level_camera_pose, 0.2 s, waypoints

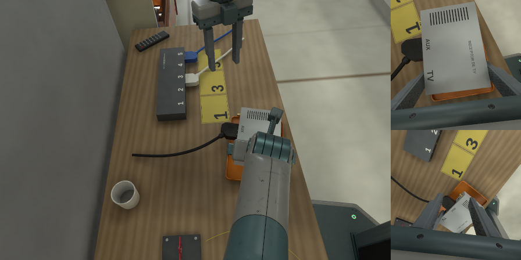R 42 460 509, 4 99 -13, 93 1 36, 58. L 126 635 322, 10 88 46, 98 0 -21, 121. Camera 712, -6 84 54, 100 7 0
R511615377504599487593501536058 L532659330510588546598500479121

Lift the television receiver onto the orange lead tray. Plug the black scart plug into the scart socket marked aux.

L533663330509588547599500483111
